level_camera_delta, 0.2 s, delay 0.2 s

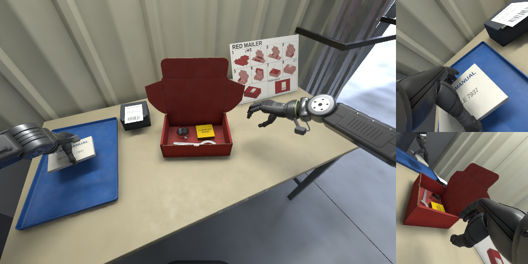R 214 418 447, -35 91 23, -75 -42 51, 39, tips 13 13 104, 17 65 105, 3 65 105, -10 66 102, -23 68 92. L -444 478 348, -1 100 2, 48 3 -87, 81, tips 14 17 100, 19 -103 97, 3 -91 104, -11 -91 101, -24 -86 87. Base. Head 0 47. Camera 1336, 0 73 68, 100 0 0

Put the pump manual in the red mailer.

R500500500t500500500r500500500l500500500 L525484502498518499500t497495501i500500500m501508502r501507502l500500500 B500500500 E499500
